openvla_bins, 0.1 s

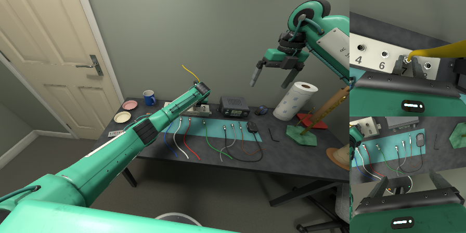R 374 -130 488, 0 72 69, 99 9 -9, 110. L 146 -80 854, 1 27 96, 100 1 -2, 25. Camera 597, 0 -72 -70

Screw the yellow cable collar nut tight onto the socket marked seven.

128 128 128 128 128 128 255 128 128 128 128 126 126 58
